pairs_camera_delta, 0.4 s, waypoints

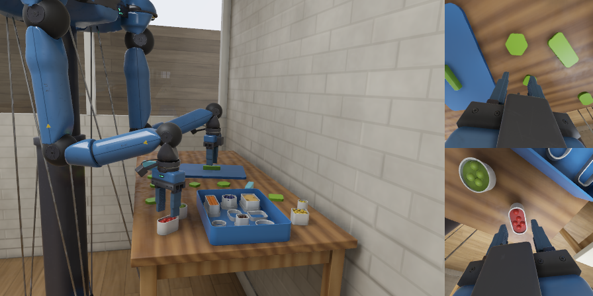R -162 183 980, -4 98 18, 78 15 -60, 51. L -47 61 1466, -4 98 18, -35 15 -92, 42. Base. Camera 434, 4 -98 -18

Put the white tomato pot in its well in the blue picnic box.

R: position x=+0 y=+37 z=+10 rotation rx=+0.1 ry=-0.3 rz=-0.6 | L: position x=+0 y=+0 z=-1 rotation rx=+0.2 ry=+0.1 rz=+0.0 | base forward=+0 left=+0 turn_left=+0.0
